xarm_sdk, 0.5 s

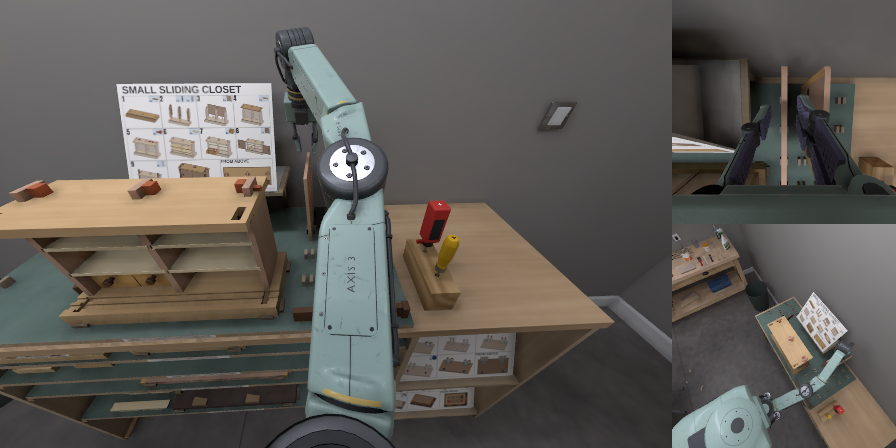R 935 46 288, 34 0 -94, -1 -100 0, 32. Base. Camera 243 -5 510, 80 -4 -60, -6 -100 0
arm.set_servo_cartesian([934.8, 46.5, 288.0, -179.8, -20.0, -0.6])
arm.set_gripper_position(230)
base.move(0.0, 0.0, 0.0)

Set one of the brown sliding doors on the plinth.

arm.set_servo_cartesian([939.9, 46.2, 273.0, -179.8, -20.1, -0.7])
base.move(-0.1, 0.0, 0.0)
